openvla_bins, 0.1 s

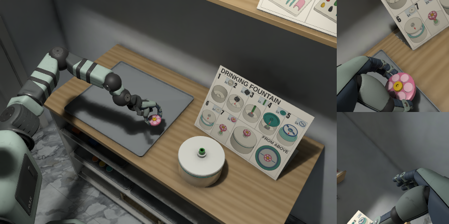R -70 427 756, 47 -76 44, 88 34 -34, 81, tips 13 -10 103, 18 89 104, 3 90 105, -11 90 102. L -60 29 1408, 25 78 57, -67 57 -48, 49, tips 12 -8 105, 20 -69 105, 5 -70 105, -8 -34 49. Camera 1193, 0 -65 -76

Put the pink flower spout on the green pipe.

128 128 128 128 128 128 255 128 128 128 128 128 128 128 128 128 128 128 128 137 130 113 128 132 132 109 128 128 128 128 128 128 128 128 128 128 128 128
